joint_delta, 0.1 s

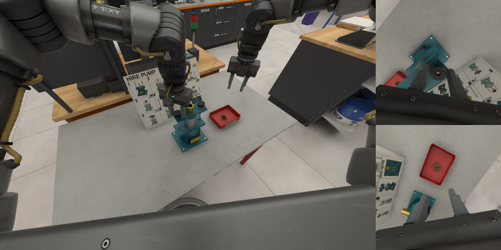R joints 127 24 -135 89 -62 34 -2, 582 -279 257, 0 1 -100, -46 -89 -1, 44. L joints 117 -1 -107 96 -70 25 157, 478 -5 228, 0 0 -100, 50 87 0, 40. Torso joints 718. Base. Head -6 53. Camera 125 -8 606, 60 -7 -79, -11 -99 0

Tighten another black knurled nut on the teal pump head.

R500500500500500500500500 L500500500500500500500479 B500500500
